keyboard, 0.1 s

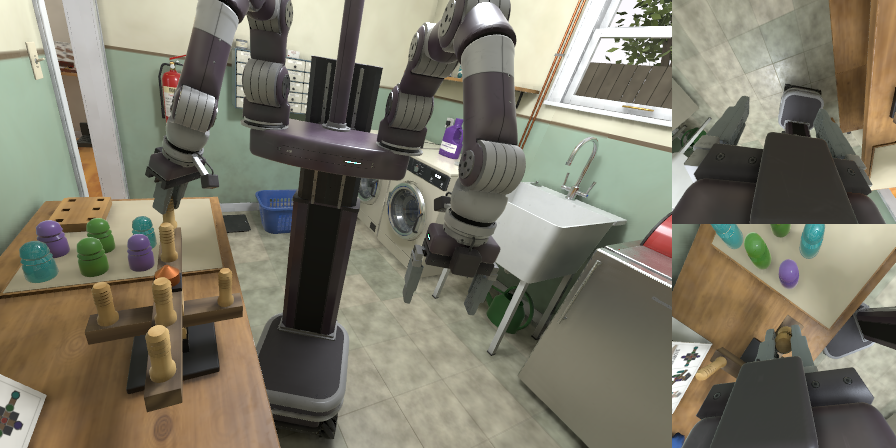R -315 312 602, -36 92 13, 36 1 93, 22. L 219 312 397, 0 100 0, -100 0 10, 94. Base. Camera 1351, 7 45 89, 99 -15 0

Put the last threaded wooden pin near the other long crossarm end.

R> f3 x10
